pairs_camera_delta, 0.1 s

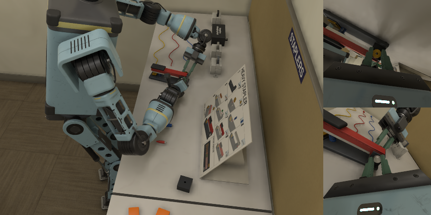R 103 -136 1579, 34 -47 81, 75 -38 -54, 20. L 129 -183 1627, -45 89 2, 89 45 -4, 23. Base. Camera 1087, 0 -70 -72

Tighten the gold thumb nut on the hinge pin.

R: position x=-1 y=+0 z=+0 rotation rx=+6.9 ry=-9.8 rz=+16.6 grip=-20 | L: position x=-1 y=-1 z=+1 rotation rx=-4.8 ry=+8.8 rz=-8.6 grip=-23 | base forward=+0 left=+0 turn_left=+0.0
